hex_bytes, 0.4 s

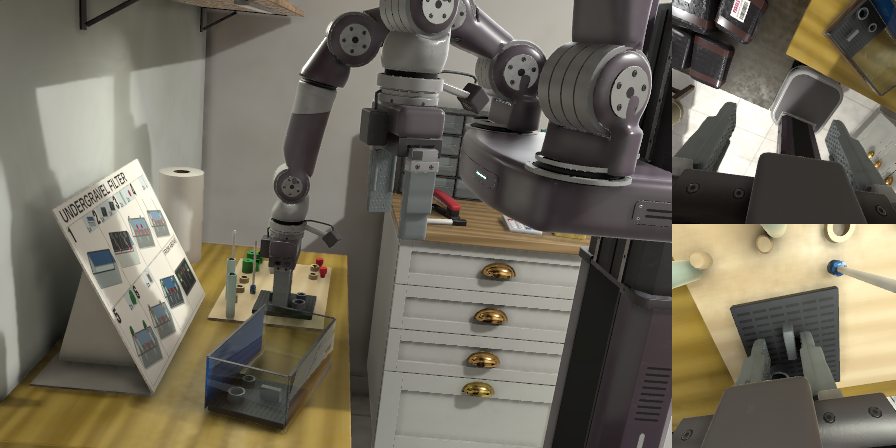R -58 488 1171, -1 100 0, 6 0 100, 34. L 83 186 710, 1 100 1, -27 0 96, 94. Base. Camera 519, 3 28 96, 100 -9 0

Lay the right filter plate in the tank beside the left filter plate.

800800800800800800FFF800800800800800800000800800800
